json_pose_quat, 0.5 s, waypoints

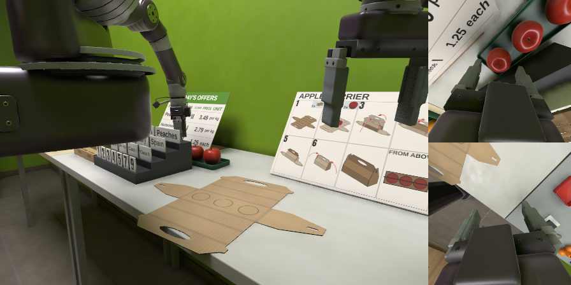R 372 -323 241, 7 12 -99, 87 -50 0, 94. L 485 455 94, 3 -2 -100, -62 -78 0, 77. Base. Camera 6 -500 277, 55 81 -20, 83 -56 -1
{"right": {"position": [0.372, -0.323, 0.241], "rotation": [0.035, -0.863, -0.500, -0.061], "gripper": 0.094}, "left": {"position": [0.485, 0.455, 0.094], "rotation": [0.005, 0.944, -0.329, 0.020], "gripper": 0.077}, "base": [0.000, 0.000, 0.000]}

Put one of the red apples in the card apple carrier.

{"left": {"position": [0.480, 0.457, 0.045]}}
